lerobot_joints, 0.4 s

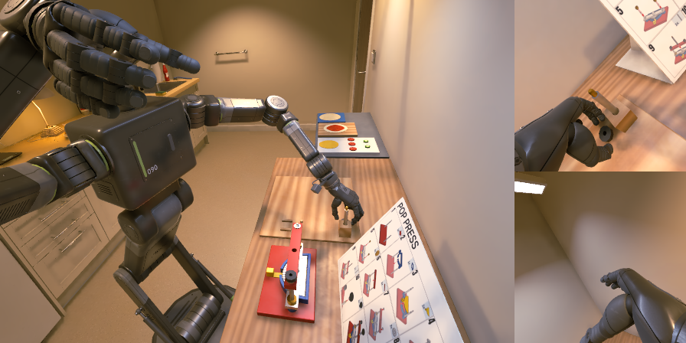R joints 116 54 -63 111 -131 96 -59, 492 -271 685, 85 35 -39, 45 -88 18, 96, tips 15 -12 123, 21 106 124, 4 106 125, -13 107 122, -28 104 102. L joints 72 55 -101 86 45 -37 60, 541 336 38, 0 0 -100, -100 -4 0, 42, tips 16 -18 124, 24 -76 125, 6 -76 125, -10 -40 66, -21 -39 60. Torso joints 382. Base. Camera 693 -460 716, -47 73 -50, 87 49 -10
{"right_j1.pos": 116.2, "right_j2.pos": 53.9, "right_j3.pos": -62.8, "right_j4.pos": 111.0, "right_j5.pos": -131.4, "right_j6.pos": 95.6, "right_j7.pos": -58.5, "right_grip.pos": 100, "right_thumb_x.pos": 15.0, "right_thumb_y.pos": -12.0, "right_thumb_z.pos": 123.1, "right_index_x.pos": 21.1, "right_index_y.pos": 105.6, "right_index_z.pos": 124.2, "right_middle_x.pos": 4.0, "right_middle_y.pos": 106.3, "right_middle_z.pos": 125.3, "right_ring_x.pos": -12.5, "right_ring_y.pos": 106.7, "right_ring_z.pos": 121.6, "right_little_x.pos": -28.1, "right_little_y.pos": 104.4, "right_little_z.pos": 102.2, "left_j1.pos": 71.6, "left_j2.pos": 55.1, "left_j3.pos": -101.4, "left_j4.pos": 85.5, "left_j5.pos": 45.0, "left_j6.pos": -37.1, "left_j7.pos": 59.8, "left_grip.pos": 44, "left_thumb_x.pos": 15.6, "left_thumb_y.pos": -18.1, "left_thumb_z.pos": 124.2, "left_index_x.pos": 23.5, "left_index_y.pos": -75.6, "left_index_z.pos": 125.3, "left_middle_x.pos": 6.1, "left_middle_y.pos": -75.6, "left_middle_z.pos": 124.7, "left_ring_x.pos": -9.9, "left_ring_y.pos": -40.3, "left_ring_z.pos": 66.2, "left_little_x.pos": -21.1, "left_little_y.pos": -39.2, "left_little_z.pos": 59.7, "t1.pos": 381.7, "forward.pos": 0.0, "left.pos": 0.0, "turn_left.pos": 0.0}

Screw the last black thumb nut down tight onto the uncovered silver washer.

{"right_j1.pos": 116.2, "right_j2.pos": 53.9, "right_j3.pos": -62.9, "right_j4.pos": 111.0, "right_j5.pos": -131.4, "right_j6.pos": 95.6, "right_j7.pos": -58.5, "right_grip.pos": 100, "right_thumb_x.pos": 14.9, "right_thumb_y.pos": -12.0, "right_thumb_z.pos": 123.1, "right_index_x.pos": 21.1, "right_index_y.pos": 105.6, "right_index_z.pos": 124.3, "right_middle_x.pos": 3.9, "right_middle_y.pos": 106.3, "right_middle_z.pos": 125.3, "right_ring_x.pos": -12.6, "right_ring_y.pos": 106.7, "right_ring_z.pos": 121.6, "right_little_x.pos": -28.2, "right_little_y.pos": 104.3, "right_little_z.pos": 102.2, "left_j1.pos": 70.5, "left_j2.pos": 54.4, "left_j3.pos": -101.2, "left_j4.pos": 84.4, "left_j5.pos": 44.0, "left_j6.pos": -36.4, "left_j7.pos": 60.4, "left_grip.pos": 44, "left_thumb_x.pos": 15.7, "left_thumb_y.pos": -17.6, "left_thumb_z.pos": 124.1, "left_index_x.pos": 23.4, "left_index_y.pos": -75.9, "left_index_z.pos": 125.3, "left_middle_x.pos": 6.1, "left_middle_y.pos": -75.6, "left_middle_z.pos": 124.7, "left_ring_x.pos": -9.9, "left_ring_y.pos": -40.7, "left_ring_z.pos": 66.1, "left_little_x.pos": -21.6, "left_little_y.pos": -39.2, "left_little_z.pos": 59.1, "t1.pos": 381.8, "forward.pos": 0.0, "left.pos": -0.1, "turn_left.pos": 0.0}
